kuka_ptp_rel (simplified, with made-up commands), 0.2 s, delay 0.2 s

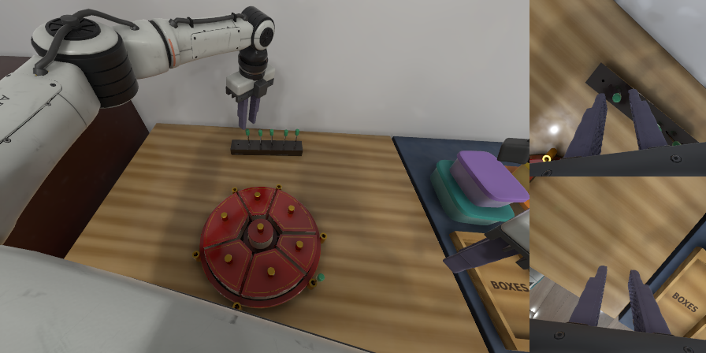R joints 88 74 -81 132 -86 96 21, 332 -290 909, 0 0 -100, 60 -80 0, 30. L joints 95 15 -103 48 90 -86 -87, 643 204 884, 10 17 -98, 87 -49 0, 31. Torso joints 311. Base. Head 14 52. Camera 143 19 1274, 60 15 -78, 25 -97 0

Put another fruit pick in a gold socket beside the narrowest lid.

L: PTP_REL {A1 -1.41, A2 -0.21, A3 -0.04, A4 -0.27, A5 -0.72, A6 1.15, A7 0.25}
